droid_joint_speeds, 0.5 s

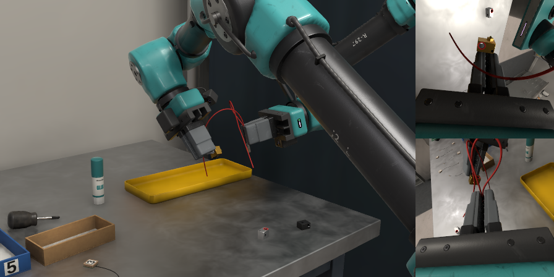R joints -6 43 92 77 55 -122, 648 5 159, 19 96 -22, 97 -22 -12, 5. L joints -13 52 65 3 100 115, 644 121 146, -60 -20 -77, -79 -3 62, 5. Camera -155 692 437, 78 -57 -27, -59 -81 2

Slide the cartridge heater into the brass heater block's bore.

[-0.02, 0.20, -0.23, 0.08, 0.54, -0.39, 0.99, 0.00, -0.01, 0.03, 0.04, 0.00, 0.01, 1.00]
